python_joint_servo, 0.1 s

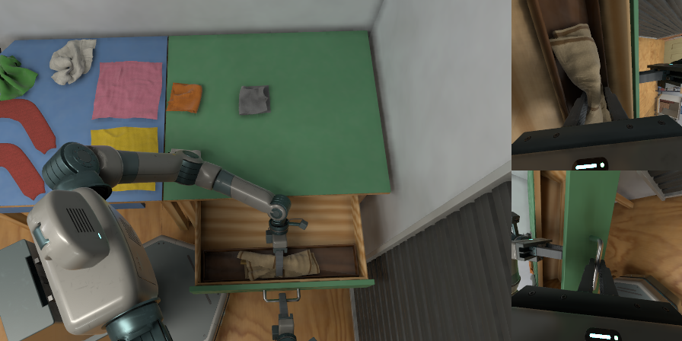R joints -11 46 -16 101 90 -45 19, 440 -268 727, 35 71 -61, -26 -56 -79, 12. L joints 36 5 -61 71 72 -70 19, 480 -168 727, -29 -60 -74, -32 -67 67, 39. Torso joints 785. Base. Camera 298 -313 2357, 16 30 -94, 88 -47 1
right.servo_j([-0.197, 0.798, -0.285, 1.766, 1.568, -0.792, 0.325])
right.gripper.move(0.012)
left.servo_j([0.628, 0.079, -1.057, 1.234, 1.260, -1.224, 0.326])
left.gripper.move(0.039)
torso.move(0.785)
base.move(0.000, 0.000, 0.000)

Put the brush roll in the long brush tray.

right.servo_j([-0.199, 0.800, -0.284, 1.767, 1.567, -0.792, 0.330])
right.gripper.move(0.006)
left.servo_j([0.627, 0.082, -1.057, 1.243, 1.260, -1.229, 0.333])
left.gripper.move(0.040)
